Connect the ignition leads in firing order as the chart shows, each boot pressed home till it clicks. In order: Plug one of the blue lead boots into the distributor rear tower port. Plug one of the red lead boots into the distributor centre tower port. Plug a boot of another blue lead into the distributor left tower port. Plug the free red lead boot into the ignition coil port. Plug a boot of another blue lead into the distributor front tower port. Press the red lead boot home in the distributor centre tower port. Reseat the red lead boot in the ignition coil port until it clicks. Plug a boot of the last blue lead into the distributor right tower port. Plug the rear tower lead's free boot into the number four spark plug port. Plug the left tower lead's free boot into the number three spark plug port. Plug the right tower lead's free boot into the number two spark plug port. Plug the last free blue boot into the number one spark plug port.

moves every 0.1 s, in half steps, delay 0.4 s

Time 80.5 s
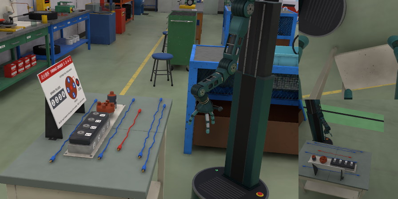C519 R587711742500600500422500437148t500416653i573542653m427542653e620626768

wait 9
R499500498
R491496493497502503500t500506500i495497500m505497500
R478492485493504509500t500512500i490494500m510494500
R463486481492514517500t500511500i490494500m510494500
R451482478493524518500t500509500i491495500m509495500
R444476476495530518500t500506500i491495500m509495500
R440472478496536517500t500505500i491495500m509495500
R442470482496538515500t500505500i491495500m509495500
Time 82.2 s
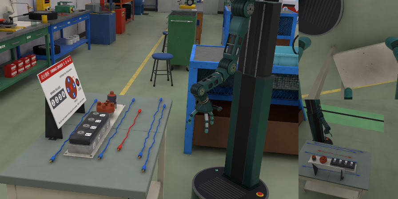C519 R585710740497600498421496439139t500422653i567539653m433539653e620626768

R444470487495538513500t500507500i491495500m509495500
R444470492495538513500t500508500i490494500m510494500
R445468493497540512500t500508500i490494500m510494500
R444466496496540511500t500508500i490494500m510494500
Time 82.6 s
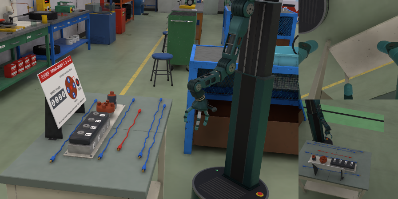C519 R573705735482598496411482458114t500433653i555532653m445532653e618626767

R443468499495540509500t500508500i490494500m510494500
R440468502495540509500t500508500i489494500m511494500
R441466504495538509500t500510500i489494500m511494500
R439464509494538507500t500512500i489493500m511493500
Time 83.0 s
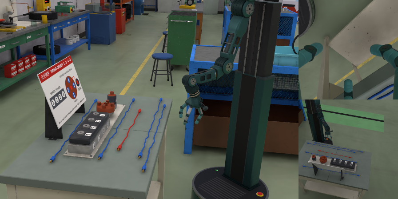C519 R558697733471596501405471490087t500443653i543525653m458525653e612624766

R438464512492540508500t500512500i490494500m510494500
R435462517492540508500t500513499i495497499m505497499
R434460520492540506500t500513499i496498499m504498499
R436460523491540504500t500503499i496497498m504497498
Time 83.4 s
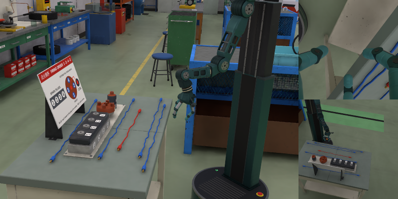C519 R545690733466594506408466520060t500455653i530517653m470517653e605621764

R433458527491540504500t500509497i485491494m515491494
R434456529491538504500t500504500i500500501m500500501
R436454532491538504500t500502501
R436452534488538503500t500501502i507504503m493504503
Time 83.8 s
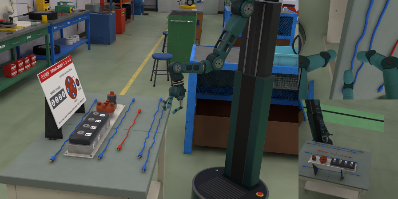C519 R531681738465593511420464549037t500471652i522513652m478513652e597618765

R439450535487536501500
R442448538487536501500
R445444539486534502500
R449442539485534500500
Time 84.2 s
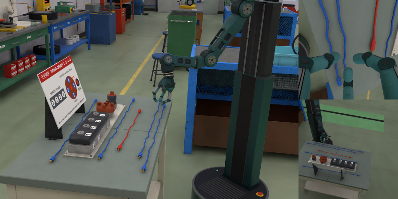C519 R517672745467593515440467573031t500474652i520511652m480511652e587612768

R452442540485532500500
R452440540483532501500
R455438541482532499500
R457436542482530499500
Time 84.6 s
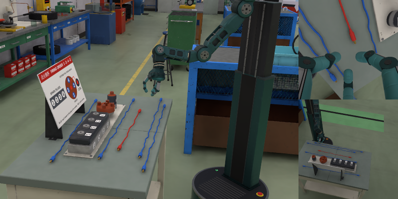C519 R504660753470595513462476589032t500476653i521512653m479512653e578606772

R460436543482530499500
R463436545482530499500
R464434544482530499500
R464434544482532499500
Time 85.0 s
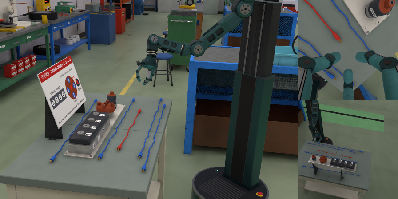C519 R494646762474596508485488598032t500476653i521512653m479512653e571599779

R467436545482534499500
R468436547480534500500
R468436547480534500500
R469436544480536500500
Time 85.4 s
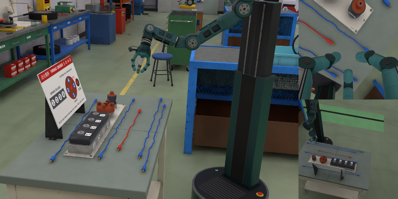C519 R486632771475597500508502600032t500476653i521512653m479512653e565591786

R470436541480536500500
R472440541480536498500
R474440540480534498500
R475444539480532500500
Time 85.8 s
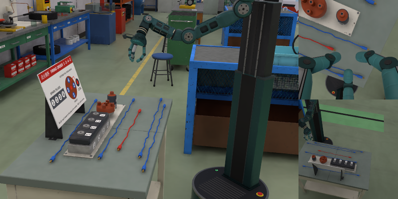C519 R480620780476597493530514594032t500476653i521512653m479512653e562585792

R478452534481530502500
R484472524486522502500
R491490515492512501500
hold
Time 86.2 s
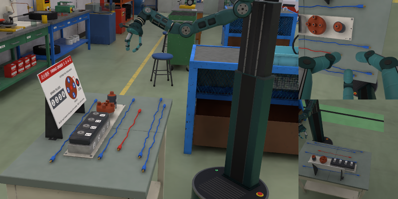C519 R473606789474595485555527579032t500476653i521512653m479512653e559577798

hold
R499500498500500500500
hold
hold
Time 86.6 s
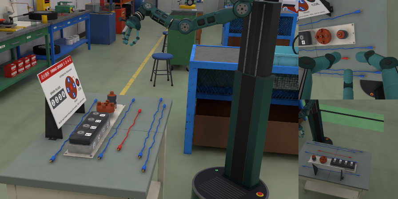C519 R470599795470593479567536565032t500476653i521512653m479512653e559574802

B501500501
B506500508
B515500521
R497502493 B527501536
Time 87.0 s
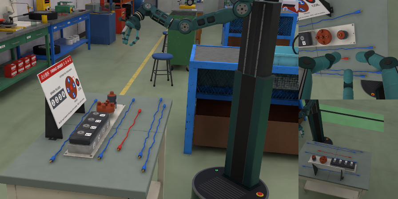C519 R469599795470593479567536565032t500476653i521512653m479512653e559573802

B537502550
R491506484 B544502560
B550503566
B553503570
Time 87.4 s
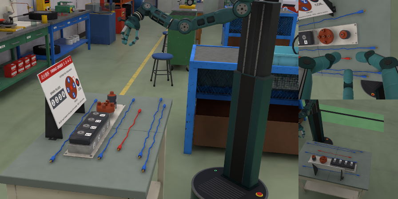C519 R467599786471593477564537567032t500476653i521512653m479512653e553574792

R506496498 B553503570
B551503568
B546503563
B540502553
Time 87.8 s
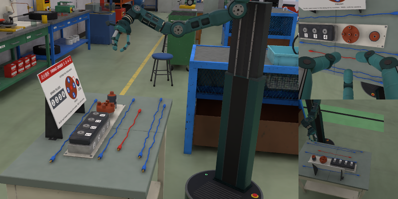C519 R457600742476593473552536577032t500476653i521512653m479512653e543574768

R502498506 B531502540
B521501527
R503496512 B510501512
R500494515 B506501496
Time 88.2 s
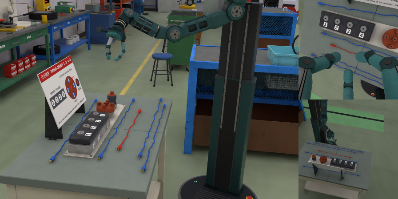C519 R456600687482593469535536586032t500476653i521512653m479512653e535574730

B511500481
B522500466
R495506493 B532499453
B540498442
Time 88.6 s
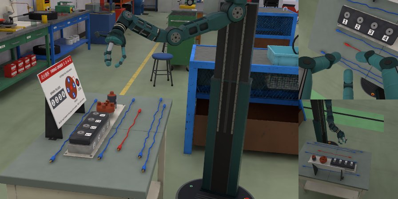C519 R459600663484593468527535589032t500476653i521512653m479512653e534574713

R493506490 B545498433
R496502500 B549497429
B550497426
B549497428
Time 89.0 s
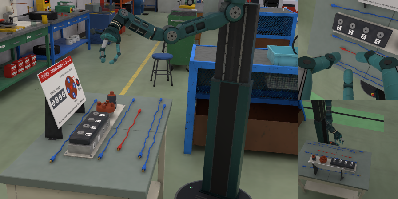C519 R446599674480593469537536585032t500476653i521512653m479512653e524574714

B545497433
R500500500500502500500 B540497440
R502500499 B533498452
R504498500 B524499466
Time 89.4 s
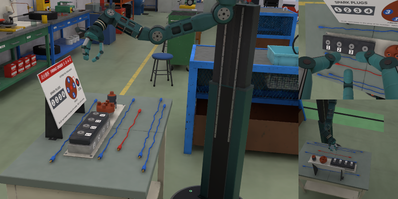C519 R423599693475593474554536576032t500476653i521512653m479512653e508573716

B514499481
R507496501 B505499491
B500499488
B499499474
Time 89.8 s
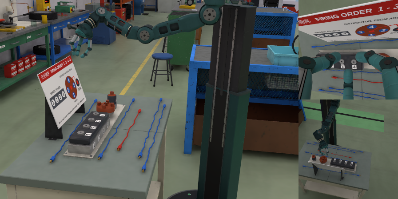C519 R408600711471593479567536565032t500476653i521512653m479512653e497574720

B499499457
R497502503 B500499444
R496502506 B500499436
B500499432
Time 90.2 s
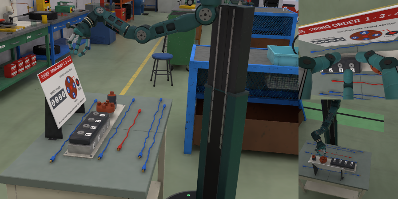C519 R408599719470593480570536562032t500476653i521512653m479512653e497574724

R503498501 B500499433
B500499438
B500499447
B500499459
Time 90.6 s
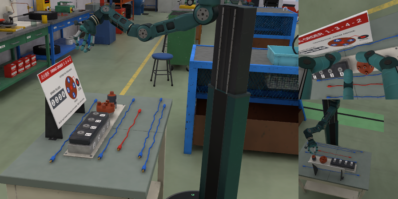C519 R411600751467593486580536549032t500476653i521512653m479512653e501573741

B500499475
R496500495 B499499491
R497500493500498500500
hold
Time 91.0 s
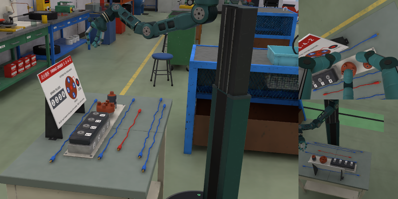C519 R422599782464593492587536534032t500476653i521512653m479512653e507574755

hold
hold
hold
B500500500
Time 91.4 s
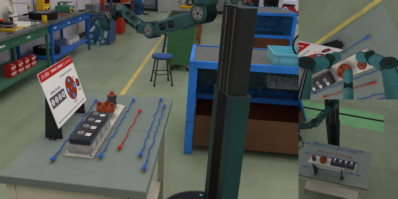C519 R424599786464593492588536532032t500476653i521512653m479512653e508573756

R500504500
R501512497e500512500
R501520497e500522500
R500526500e498528501
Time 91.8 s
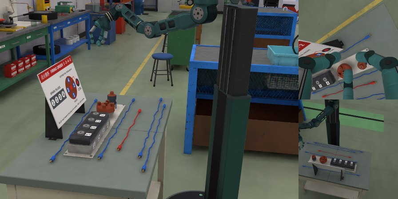C519 R424599786464593492588536532032t500476653i521512653m479512653e508573756

R498532501e498534501
R500540500e500540500
R500546500e502542499
R500550500e502544499
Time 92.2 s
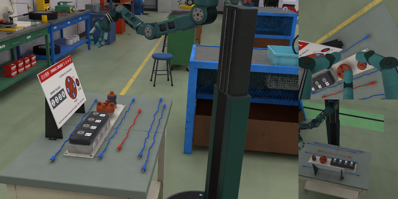C519 R424603786464593492588536532032t500476653i521512653m479512653e508578756

R502548499e502544499
R500538500e500538500
R500538500e500538500
R500538500e500538500
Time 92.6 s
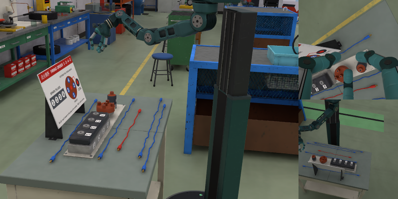C519 R424611786464593492588536532032t500476653i521512653m479512653e508584756

R500536500e500538500
R500536500e500540500
R500542500e500542500
R500544500e500542500
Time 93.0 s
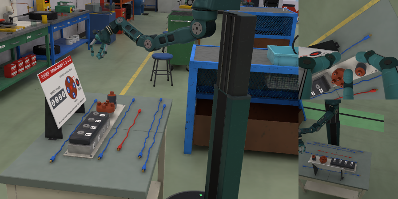C519 R424622786464593492588536532032t500476653i521512653m479512653e508596756

R499540498e500542500
R501542497e500544500
R500540500e500542500
R500542500e500542500
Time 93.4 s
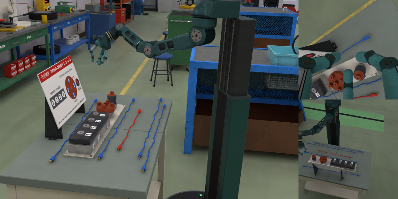C519 R424630786464593492588536532032t500476653i521512653m479512653e508604756

R500540500e500542500
R500544500e500542500
R500540500e500540500
R502542499e500542500
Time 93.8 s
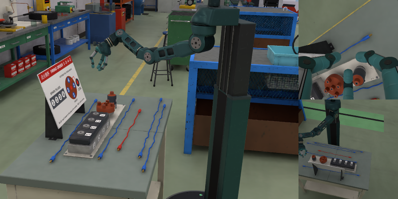C519 R424638786464593492588536532032t500476653i521512653m479512653e508612756

R502540499e500540500
R500538500e500538500
R500538500e500538500
R500538500e500538500
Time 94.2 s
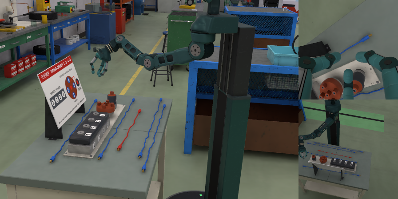C519 R424648786464593492588536532032t500476653i521512653m479512653e508621756

R500538500e500538500
R500534500e498538501
R499540498e500542500
R500542500e500542500
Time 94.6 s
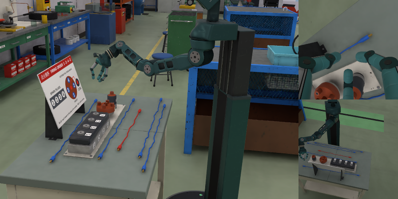C519 R424656786464593492588536532032t500476653i521512653m479512653e508629756

R500542500e500540500
R500540500e500540500
R500540500e500540500
R500538500e500540500
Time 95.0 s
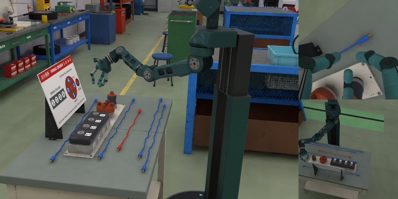C519 R424665786464593492588536532032t500476653i521512653m479512653e508638756

R500534500e498538501
R500528500e498536501
R500520500e498524501
R499512498e500514500
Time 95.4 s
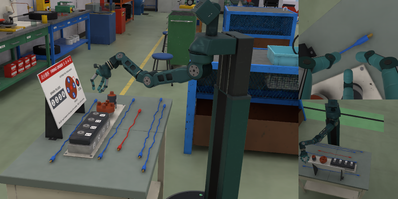C519 R424674786464593492588536532032t500476653i521512653m479512653e508647756

hold
R502502499
hold
hold
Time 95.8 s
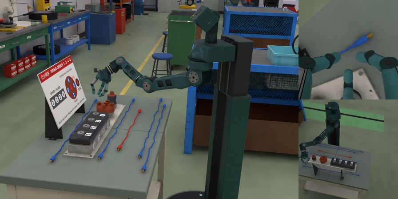C519 R424680786464593492588536532032t500476653i521512653m479512653e508655756

hold
R500484500
R497464499504500498500
R492452501520500491500
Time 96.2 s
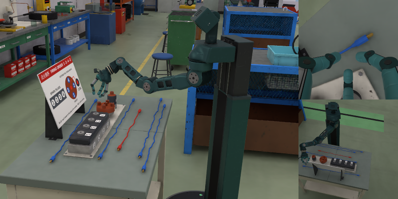C519 R424681786464593492588536532032t500476653i521512653m479512653e508655756

R486454502542500482500
R478478505564502472500
R475508507580502468500
R475526507586502467500
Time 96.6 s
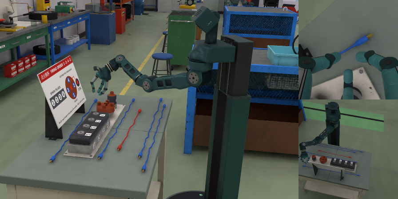C519 R423676786465594495588534533032t500476653i521512653m479512653e507653756

R479532507586500467500
R485542506577498471500
R491552504564498477500
R496552502540498487500
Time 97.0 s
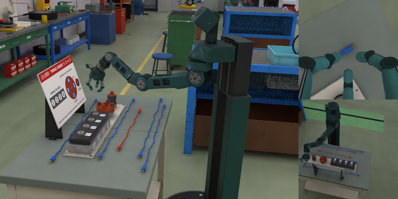C519 R419673789485590542592496540032t500476653i521512653m479512653e498648746

R499544498
R502526499
R503510501
hold
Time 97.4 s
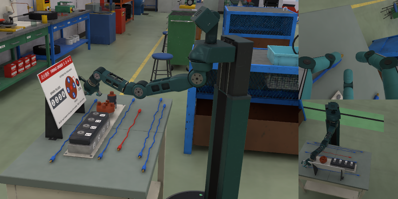C519 R417683791500557582587459528032t500476653i521512653m479512653e494656729

R500502500
hold
R502502504
R503504507500498500500
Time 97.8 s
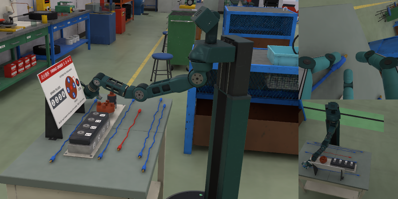C519 R417686791500556583587459528032t500476653i521512653m479512653e494658729

R506510508
R507516510499496498500
R504524509
R502528506
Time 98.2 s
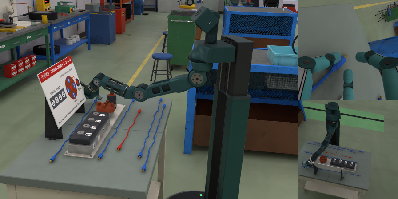C519 R417686792499556583587459529032t500476653i521512653m479512653e495658729

R503526501
R502520499t500503500i497498500m503498500
R500512500t500505500i492496500m508496500
R500512500t500505500i495497500m504497500
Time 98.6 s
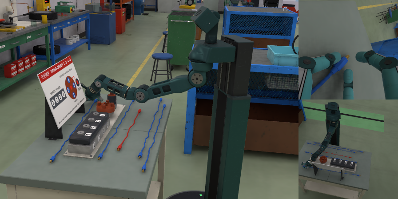C519 R418690794498556583586458530032t500476653i521512653m479512653e496660730

R500512500t500504500i495497499m504497500
Rt500501501i496498500m501500500
Rt500508496i487493493m512493493
R502512499t500517490i477487484m524486484
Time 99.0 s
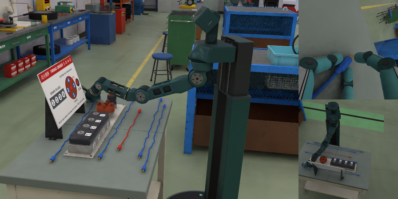C519 R418693794498556583586459530020t500482652i516509653m484509653e496661730

R502512499t500521487i475486480m529484479
R502512499t500519489i483490487m527485481
Rt500519489
R500510500t500520488i482490486
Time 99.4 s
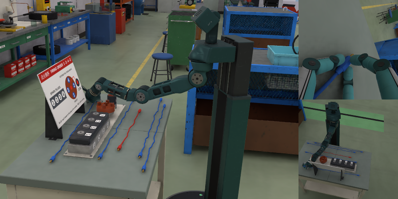C519 R418693794498556583586459530010t500484651i507504649m486508652e496661730

Rm527484480
R502508499
hold
R500504500
R502490499
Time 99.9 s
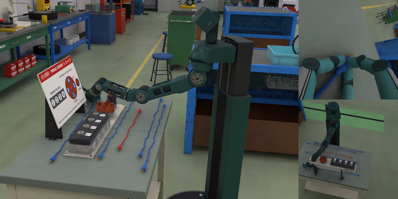C519 R418693794498556583586458530008t500485651i506503648m487508651e496661730

R501470497496500500500
R502440490485502505500t500518490i487493490m525485482
R506416478471506508500t500514492i491495494m521487486
R511408460453506512500t500517491i488494492m523486484
